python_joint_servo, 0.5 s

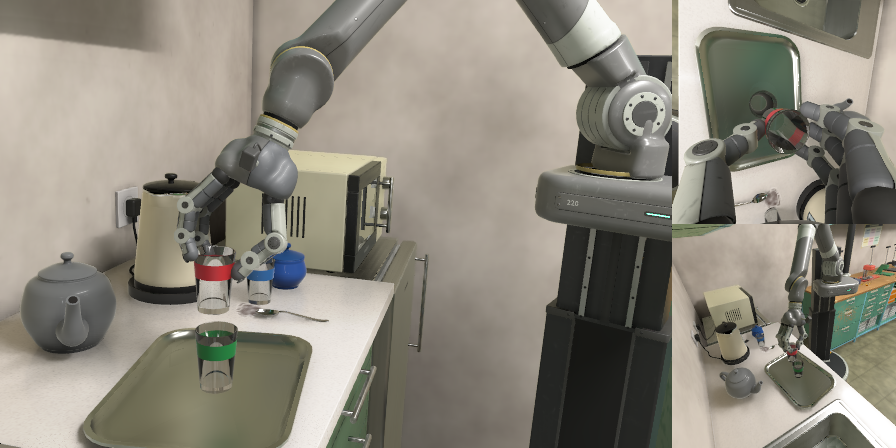R joints 49 36 15 102 -14 21 25, 607 -381 185, 39 -17 -90, 41 -85 34, 52, tips 0 -35 175, 30 29 177, 0 40 178, -30 24 176. Torso joints 929. Camera 1189 236 425, -79 -57 -22, -59 80 5
arm.servo_j([0.858, 0.632, 0.267, 1.781, -0.249, 0.370, 0.441])
arm.gripper.move(0.052)
arm.move_thumb(0.000, -0.035, 0.175)
arm.move_index(0.030, 0.029, 0.177)
arm.move_middle(0.000, 0.040, 0.178)
arm.move_ring(-0.030, 0.024, 0.176)
torso.move(0.929)

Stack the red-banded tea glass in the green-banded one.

arm.servo_j([0.855, 0.650, 0.314, 1.776, -0.290, 0.376, 0.445])
arm.gripper.move(0.037)
arm.move_thumb(0.000, -0.016, 0.170)
arm.move_index(0.030, 0.022, 0.175)
arm.move_middle(0.000, 0.019, 0.174)
arm.move_ring(-0.030, 0.023, 0.176)
